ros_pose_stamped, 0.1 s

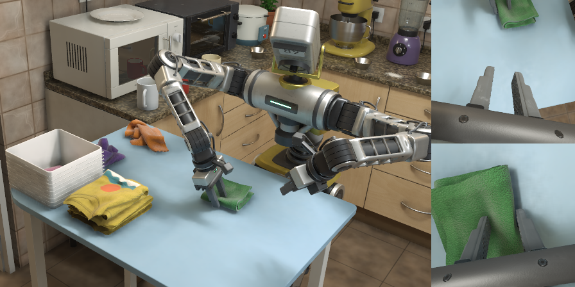R 383 -16 20, -27 23 -94, 96 18 -23, 36. L 439 237 189, -20 -61 -77, -95 31 0, 26. Base. Camera 1507 774 906, -72 -52 -46, -61 79 6
right_pose: {position: {x: 0.3833, y: -0.0162, z: 0.0202}, orientation: {x: -0.640, y: -0.748, z: 0.002, w: 0.179}}
right_gripper: {position: 0.0361}
left_pose: {position: {x: 0.4390, y: 0.2369, z: 0.1893}, orientation: {x: 0.553, y: -0.759, z: 0.201, w: 0.278}}
left_gripper: {position: 0.0255}
base: {forward: 0.0000, left: 0.0000, turn_left: 0.000}

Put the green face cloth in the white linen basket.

right_pose: {position: {x: 0.3805, y: -0.0168, z: 0.0184}, orientation: {x: -0.640, y: -0.745, z: 0.012, w: 0.187}}
right_gripper: {position: 0.0331}
left_pose: {position: {x: 0.4391, y: 0.2368, z: 0.1894}, orientation: {x: 0.553, y: -0.759, z: 0.201, w: 0.278}}
base: {forward: -0.0002, left: 0.0001, turn_left: 0.000}
